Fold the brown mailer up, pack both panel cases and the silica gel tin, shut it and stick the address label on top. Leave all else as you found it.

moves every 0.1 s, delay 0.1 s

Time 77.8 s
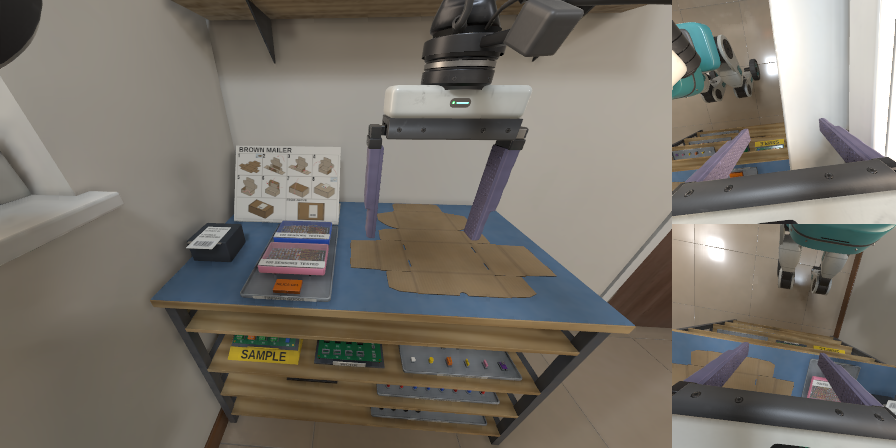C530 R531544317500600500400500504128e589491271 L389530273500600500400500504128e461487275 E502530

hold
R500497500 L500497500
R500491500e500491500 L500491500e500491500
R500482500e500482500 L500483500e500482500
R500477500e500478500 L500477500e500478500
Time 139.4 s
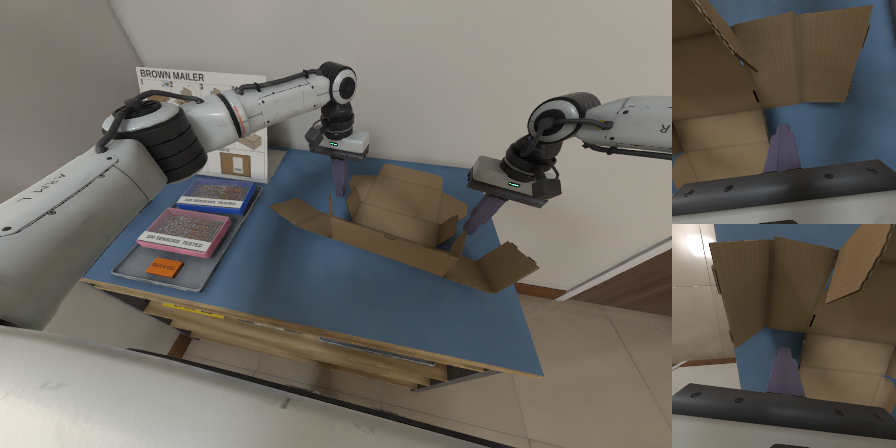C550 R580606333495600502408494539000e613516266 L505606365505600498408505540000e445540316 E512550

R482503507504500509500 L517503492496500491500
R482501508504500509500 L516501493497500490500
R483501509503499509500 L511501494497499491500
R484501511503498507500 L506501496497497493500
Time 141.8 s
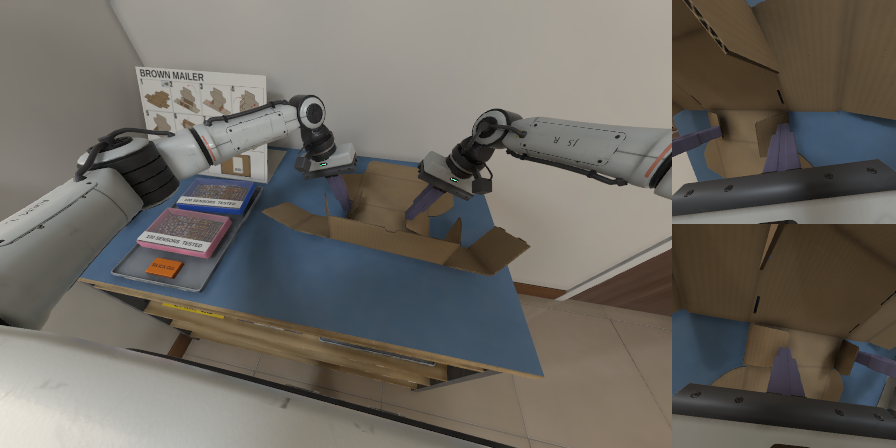C550 R551612351467594507408466519000e601531279 L509612360533594493408534520000e430549314 E512550

R531486494497500487500e497479498 L468490507503500513500
R528487494498500489500 L468494507502500512500e497485501
R519480496499500493500 L475493505501500508500
R510474498 L482489502501500504500
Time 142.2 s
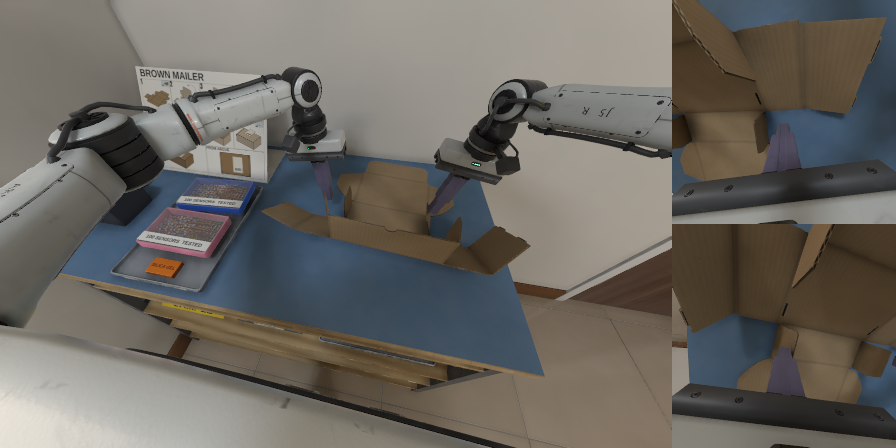C550 R565603348486599503403485520000e601520277 L494606363513599498403514521000e428540315 E512550

R498476498 L486490497500500502500
R487482498 L489491493
R473490498 L492493488
R464496498 L493495484
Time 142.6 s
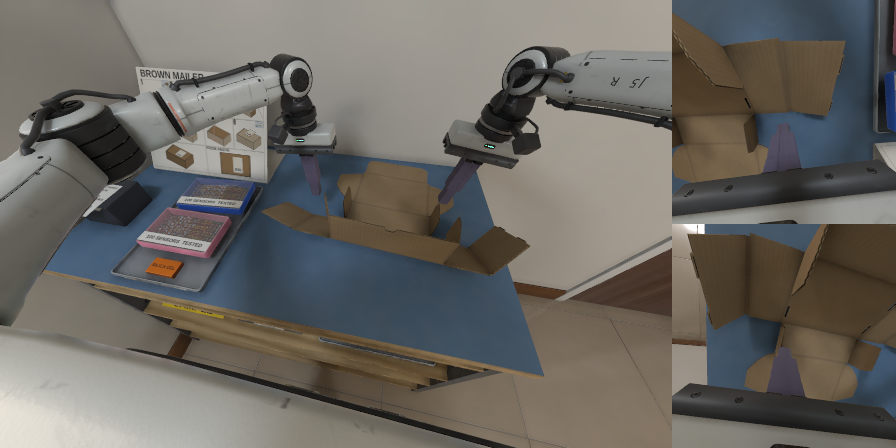C550 R563594347487599503403486521000e599516277 L488601361511599498403511521000e422539314 E512550

R460500498 L494495482500500499500
R460501498 L495495481499500498500
R460501498e478496510 L495496481
R463500498e478496509 L495497483499500499500
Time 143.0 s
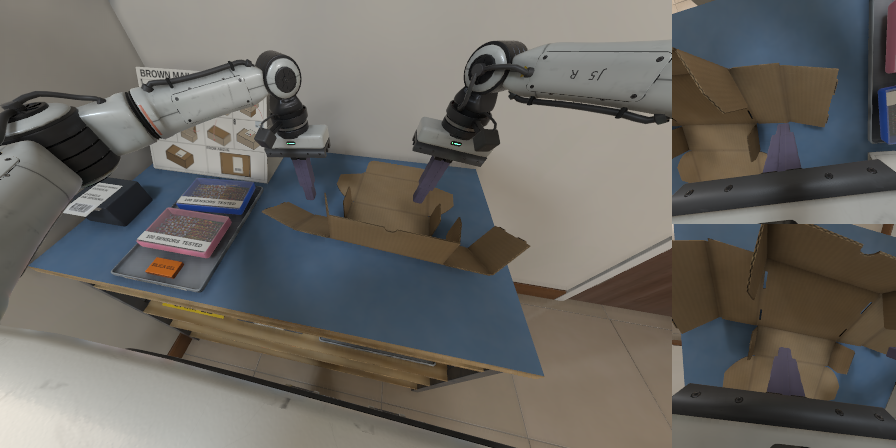C550 R547594347487599503403487520000e593515280 L486599354513599498403513521000e416539312 E512550

R477499499e487498505 L497497489
R493500500500500501500 L499499496
hold
hold
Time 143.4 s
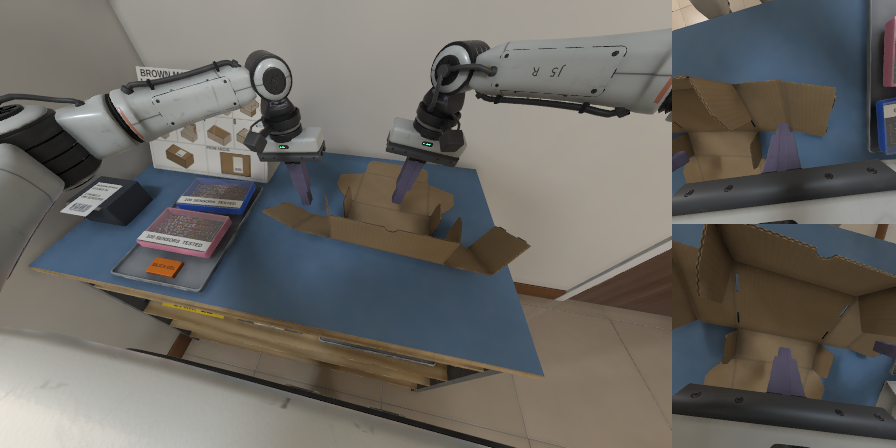C550 R537594346487599503403486521000e587514283 L484598349513599498403514521000e412539311 E512550

R501508490500501499500
R502515479500503499500
R504518476500504499500
R504517476499504499500
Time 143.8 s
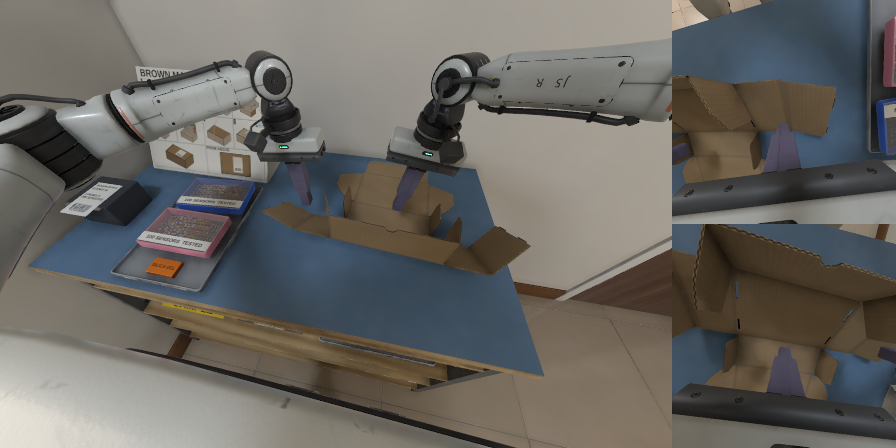C550 R538598340488599503404487523000e592513280 L484598349513599497403514521000e412539311 E512550

R502517477499503498500
R502517479499503498500
R500517483 L500499499
R499516488e502501499 L500499497500501500500
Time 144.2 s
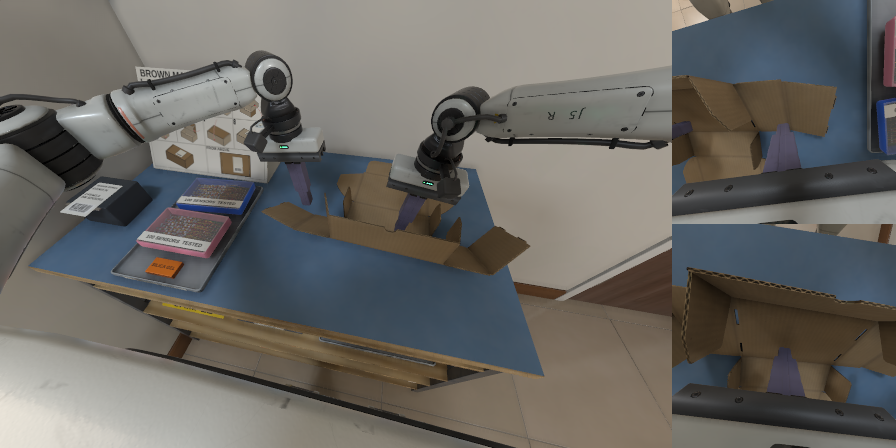C550 R539606331490599503405490528000e595513278 L484598349513599497403514521000e412539311 E512550

R498513492 L500497491500503500500
R498510494 L499495485500505500500
R499509495 L499495482500505500500
R499509496 L498498481500504500500
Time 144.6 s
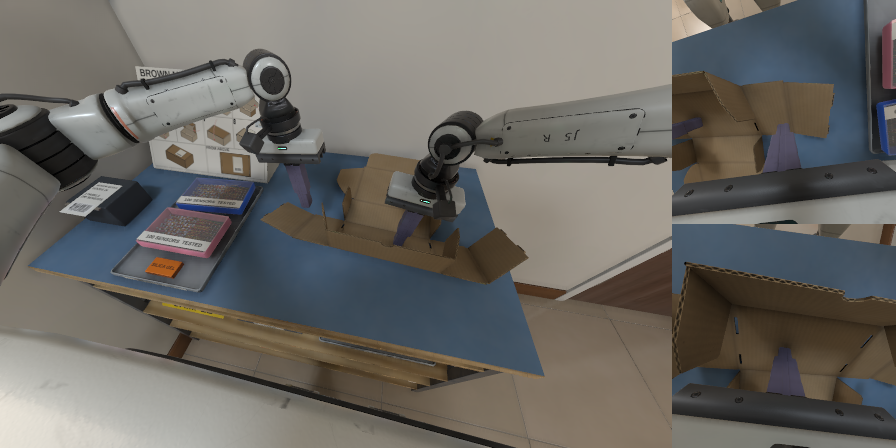C550 R538611327490599503405490528000e595514279 L484597345513599497404514525000e410538310 E512550

R499509497 L498502481e491497496
R499508498 L498505482
R500508498 L499506483
R500509498 L500508483
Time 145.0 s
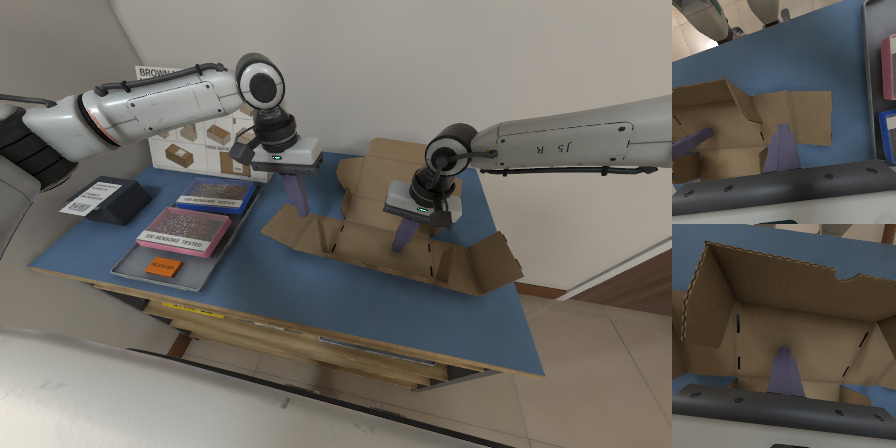C550 R538615326490599503405490528000e595515279 L483597336513599497405514528000e405538308 E512550

R500509499 L502509483
R499508499 L503509483
R499506500 L503511485
R500505500 L504512486
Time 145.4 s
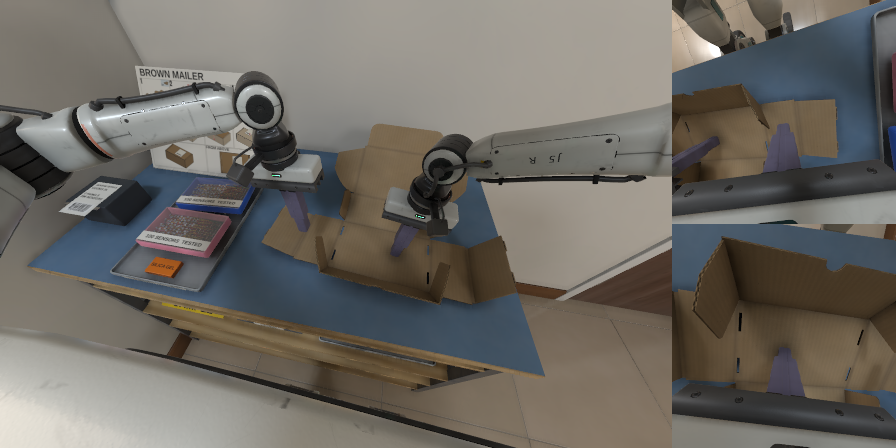C550 R537618325490599503405490528000e595517280 L484601329513599497405514528000e404539307 E512550

R500505500 L505512486
R500505500 L504512487
L502508493
hold
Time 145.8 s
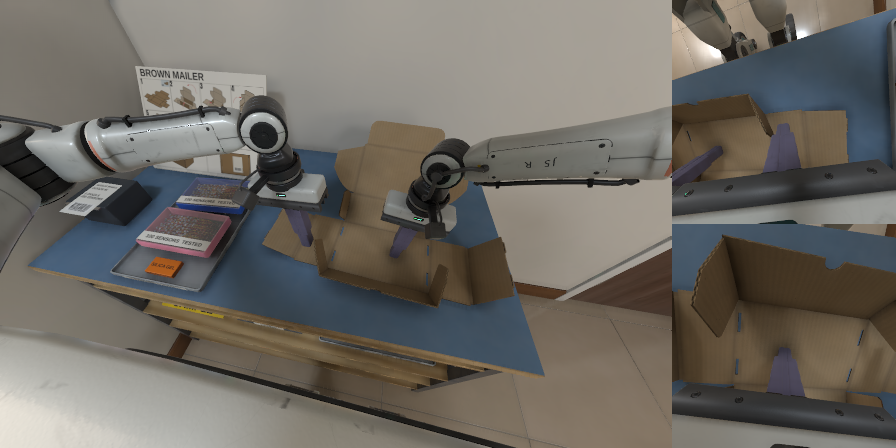C550 R537620326490599503405490528000e595518280 L486606323513599496405514528000e404542307 E512550

L501500500
hold
L501500500
R500505500 L508498500499500499500
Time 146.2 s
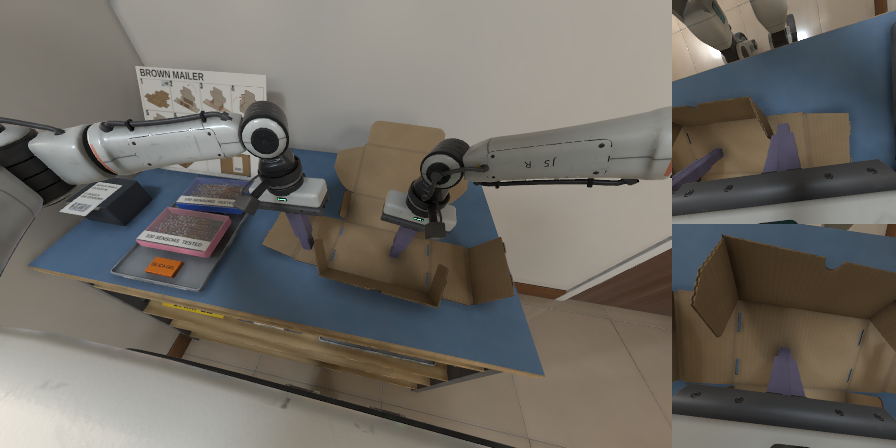C550 R537619326490599503405490528000e595518280 L486607323513599496405514528000e404542307 E512550

R500506500 L516497500499500497500
L520497499499500496500
L520497498499500496500
L519499495499500496500
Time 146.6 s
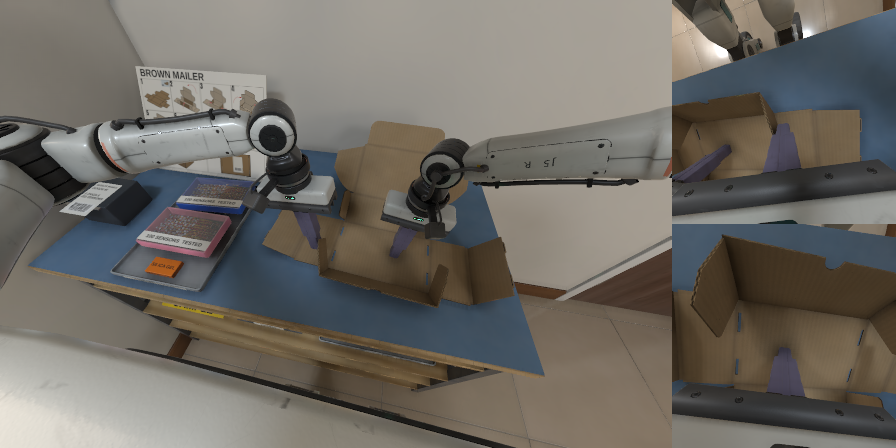C550 R537620326490599503405490528000e595518280 L493605322518598495406518528000e409543309 E512550

L518501490499500495500
L516503486499500496500
L513506483499500497500
L510510481499500498500
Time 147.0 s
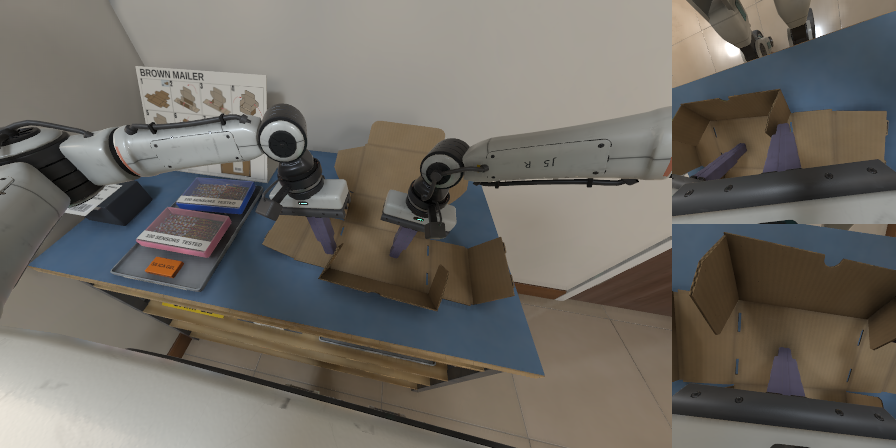C550 R537620326490599503405490528000e595518280 L500606318523597494407524528000e410545310 E512550

L507514481e502505500
L506516484e502506500
L505518487e503508500
L504519489e503509500
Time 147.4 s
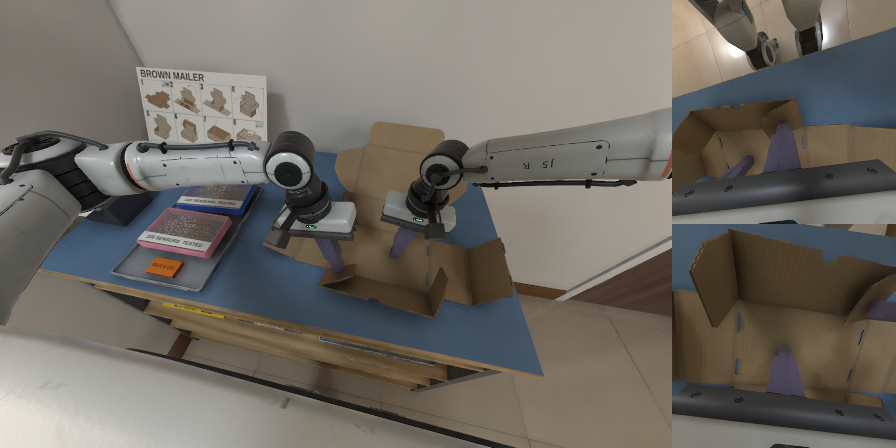C550 R537620326490599503405490528000e595518281 L504613309524597493407525527000e412549310 E512550

L504518491
L503513495
L502503499
L500488506
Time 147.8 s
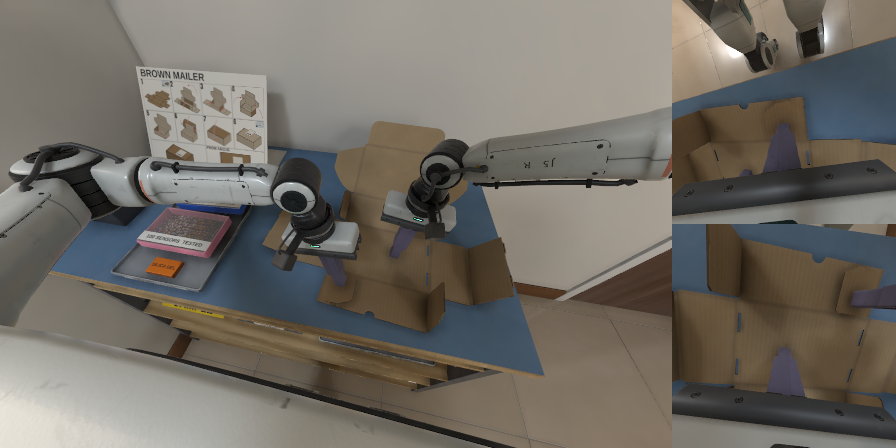C550 R537620326490599503405490528000e595518281 L504618306524597493407525528000e413551310 E512550

L497475513
L492473521
L487478523500500501500
L481485524501500503500
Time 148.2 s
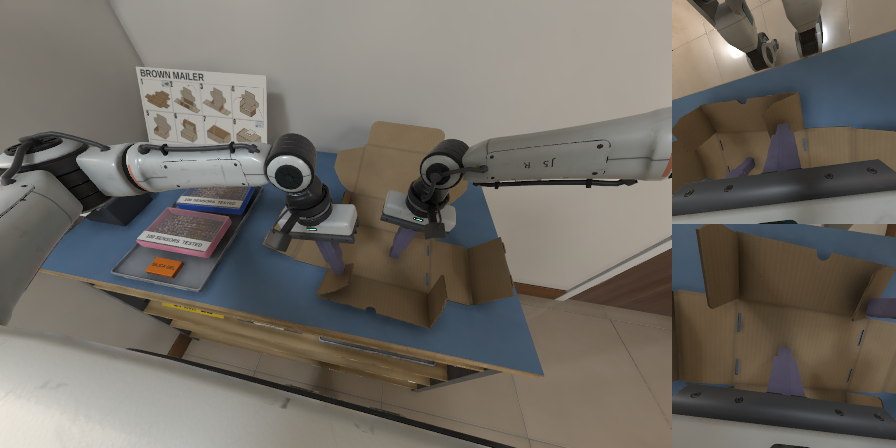C550 R537620326490599503405490528000e595518281 L502608313524597493407525528000e410546310 E512550

L477490523501500505500
L476492520501500505500
L478490519501500504500
L485484521501500503500
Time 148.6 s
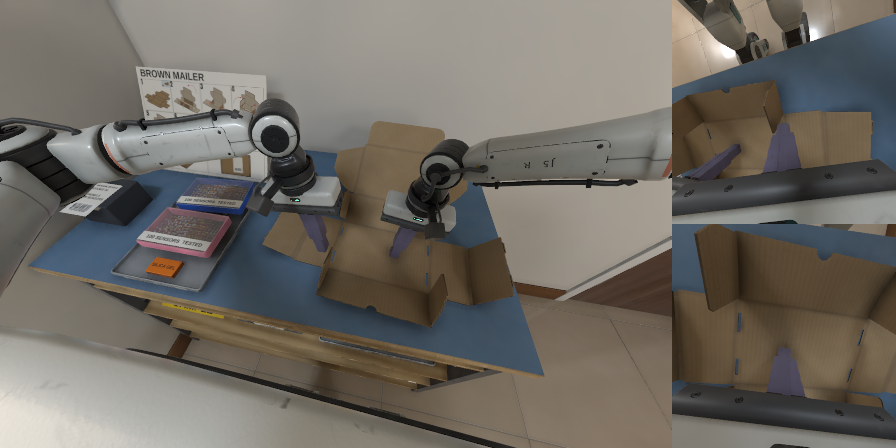C550 R537620326490599503405490528000e595518281 L492603322518598495406519528000e406542308 E512550

L493479522e502485502
L499486514
L500496504
hold
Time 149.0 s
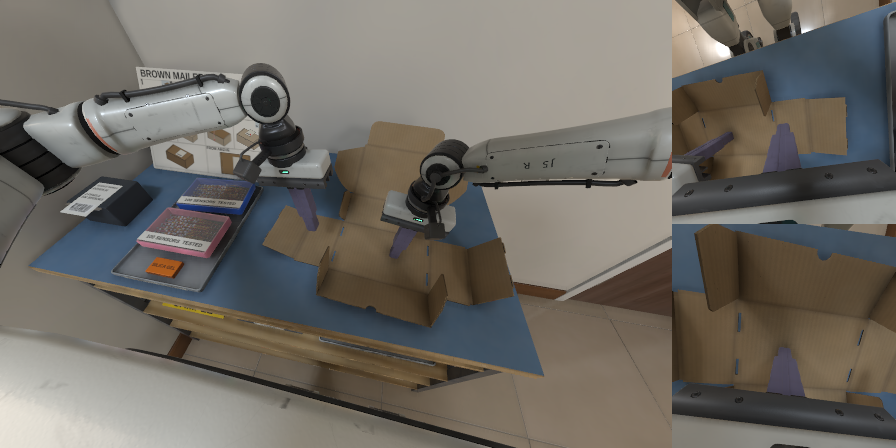C550 R537620326490599503405490528000e595518281 L489597329516599495406517528000e407539309 E512550

hold
hold
hold
L500501502
hold
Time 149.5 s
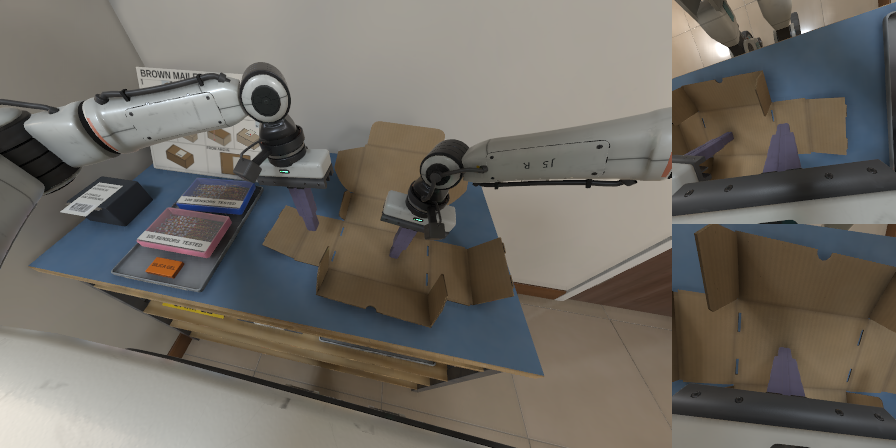C550 R537620326490599503405490528000e595518281 L489597329516599496406517528000e407539309 E512550

L501502501
hold
hold
hold
R501503500 L502496511
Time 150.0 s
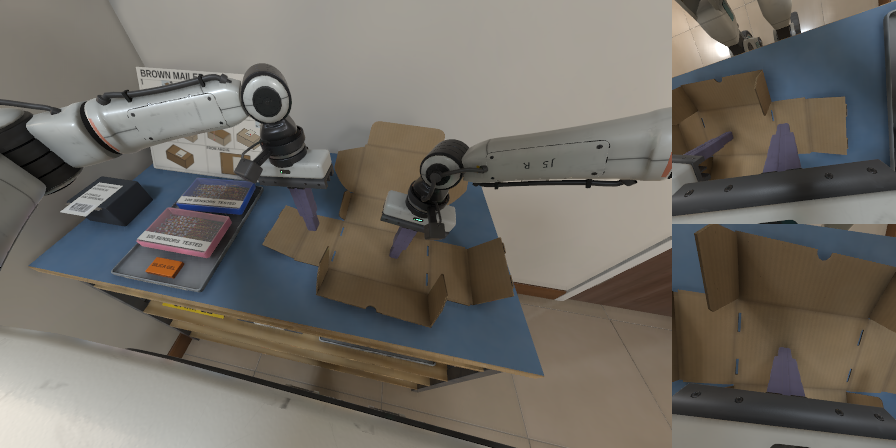C550 R537620326490599503405490528000e595518281 L489597329516599496405517528000e407539309 E512550

R501499499 L504493522
R501495500 L506492525
R500491500500500499500 L506493524499500500500
R500487502500500497500 L506495523
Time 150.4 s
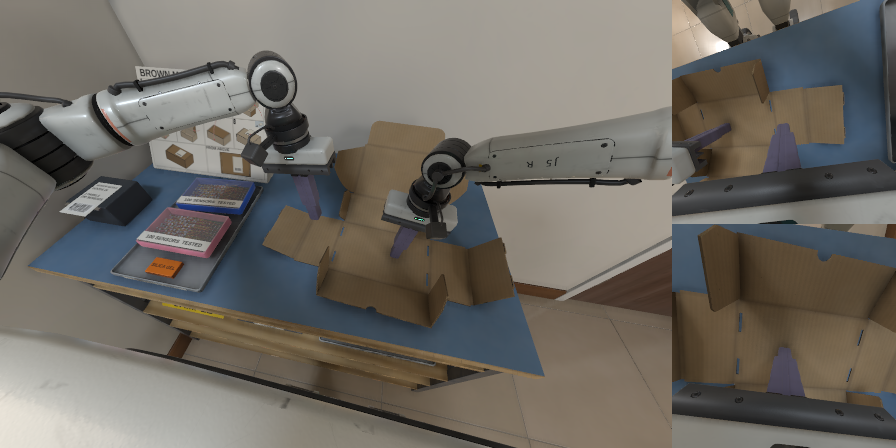C550 R538618325490600503405490528000e595517280 L491594337516599495406517528000e413537311 E512550

R501485504499500496500 L507497522498501501500
R502483506498500496500e489489502 L508497519497501501500
R503481508498500495500 L510498516497500501500
R506476514 L509499512498500501500
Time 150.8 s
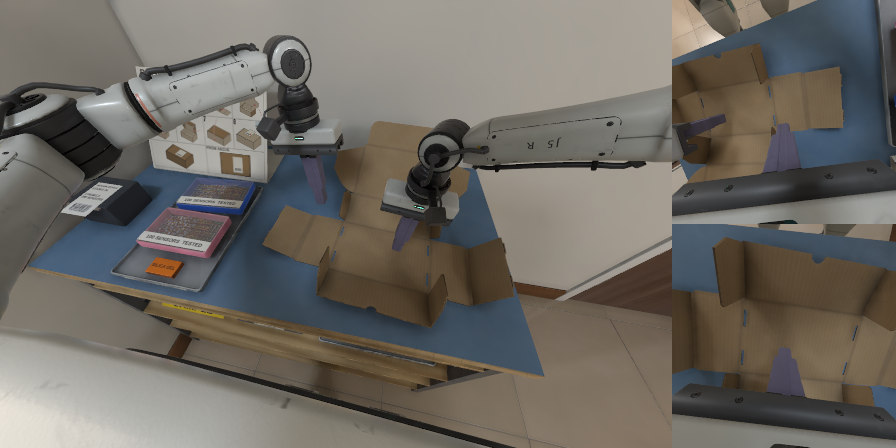C550 R538612327495600501404495528000e592513280 L494593346515598491406517528000e420537313 E512550

R509473518 L508500507498501501500
R512471522500500501500 L507500504
R515470523501500502500 L507500502499500500500
R522473518501500503500 L508500500498500501500
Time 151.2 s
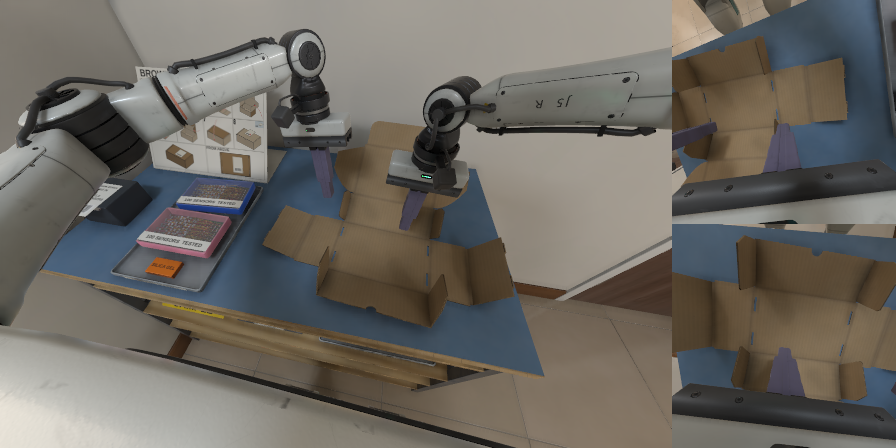C550 R542600335498600501404498528000e590511280 L498592349514598487406517528000e427536315 E512550

R530478511501500505500 L512501498
R541486502502500508500 L518502497498500501500
R550494493503500510500e547504469 L522502495498500501500
R555498487504500510500e548507463 L524502493498501501500
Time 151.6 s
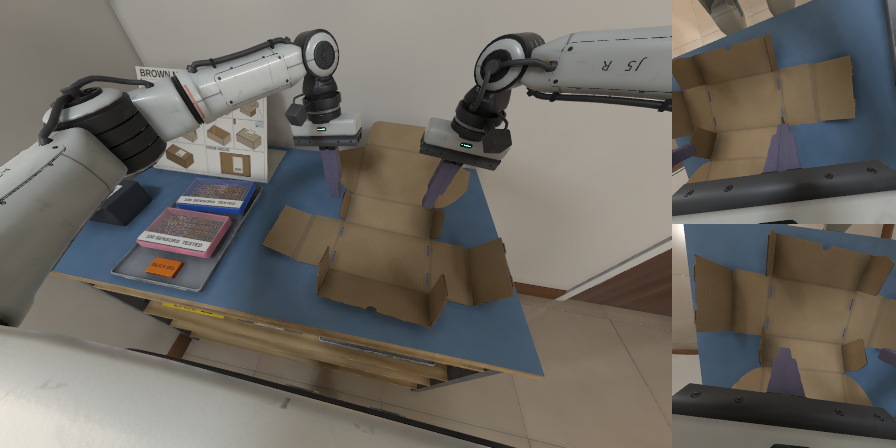C550 R555591339489599503405489528000e601511274 L503593349513598484405517528000e434536316 E512550

R556498486503500510500e544513461 L524502493498501501500
R557499486503500510500e538516462 L524502494498500501500
R557499486503500510500e531516464 L525502494498500501500
R554500484502500510500e525517467 L524503493497500501500
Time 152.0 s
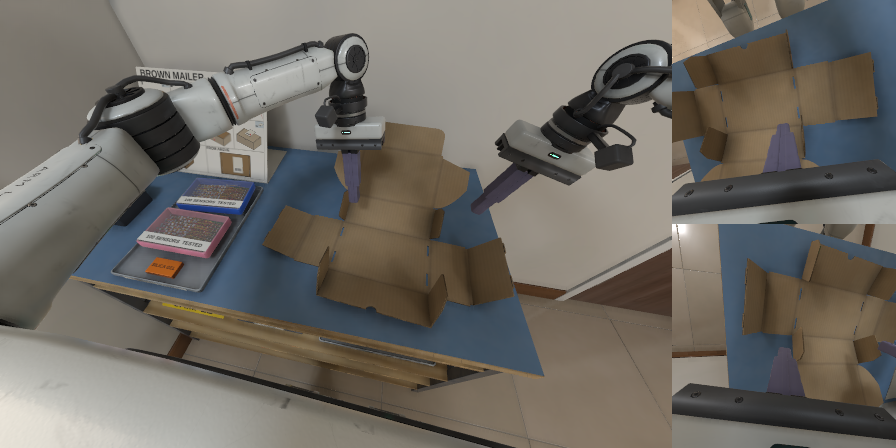C550 R580590334474596508408472527000e620516257 L514594346511597480405516528000e445536316 E512550

R550502483502500510500e520517471 L522504494497500501500
R537508480503500511500 L518507494
R521516475503500511500 L513511494499501501500
R504524471503500512500 L507514496
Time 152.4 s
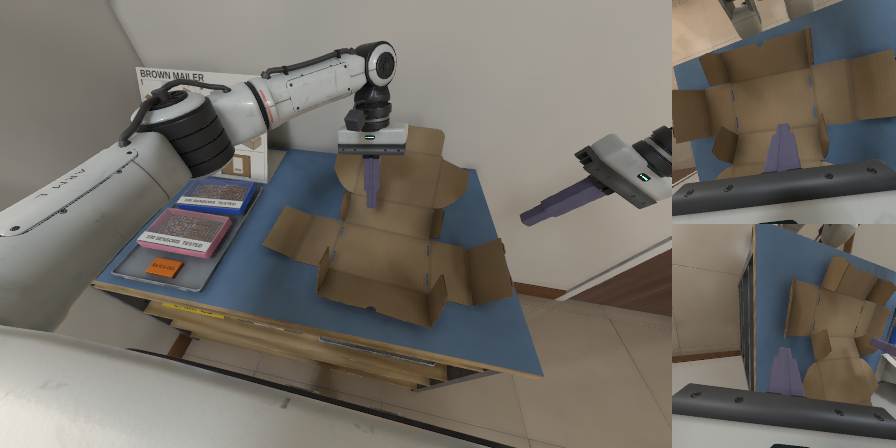C550 R602591326458590513414456526000e630524242 L524596343509597476405516528000e457537315 E512550

R492528469503500512500 L503516497
R490522476503500509500e508523473 L500513498e497505500
R493513485502500506500e505522483 L500508499
R495511489501500504500e502520487 L500506499e500504500
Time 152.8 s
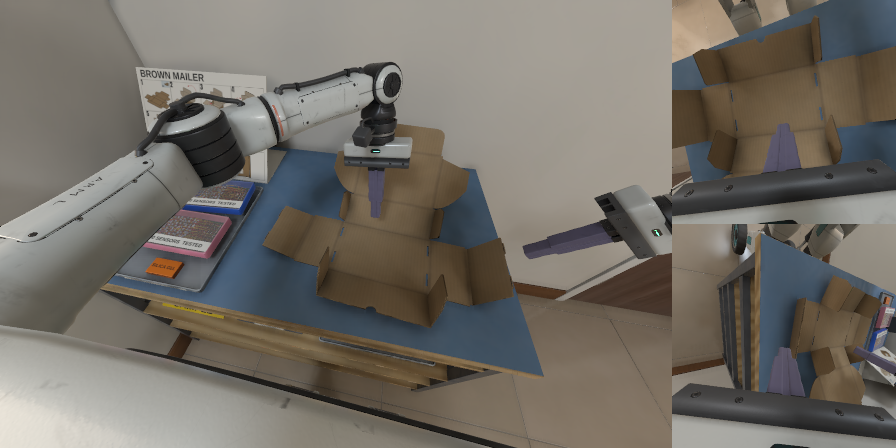C550 R600602313443580517423440523000e636536227 L525603341508597476405515528000e459540315 E512550

R495510490501499504500e501521488 L500505499e497500500
R496510490501500504500e500521488 L500505499e496500500
R495509490501500504500e499524487 L500506499
R495509490501500504500e498524487 L500505499
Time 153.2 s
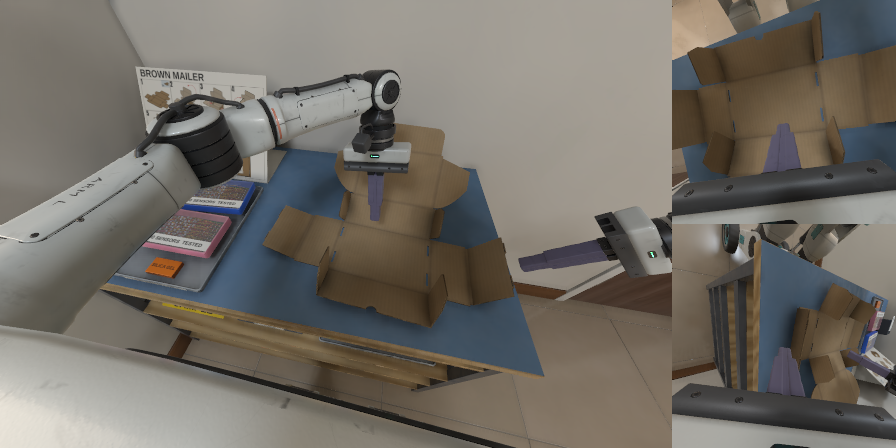C550 R598607308438576518427435521000e636545221 L526605341508597476405515528000e458541315 E512550

R496510490501500504500e497524487 L500505499
R495510490501500504500e496525487 L500506499
R495509490501500504500e495525488 L501505499
R495509490501500503500e493528489 L500505499
